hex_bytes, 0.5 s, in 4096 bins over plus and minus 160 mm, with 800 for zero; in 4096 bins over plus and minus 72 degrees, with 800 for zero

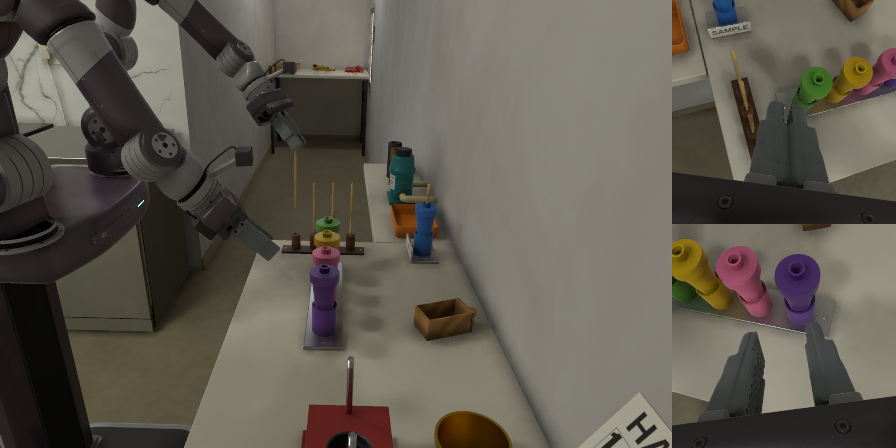R -108 337 705, 65 72 24, 35 -1 -94, 34. L -80 245 1032, 61 74 -28, -43 1 -90, 4. Base. Camera 519, 1 39 92, 100 -2 0

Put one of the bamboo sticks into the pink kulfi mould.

7C47FE7DD80581D7F5A26C53CEBA0C71C7FD8E9FFF800800800
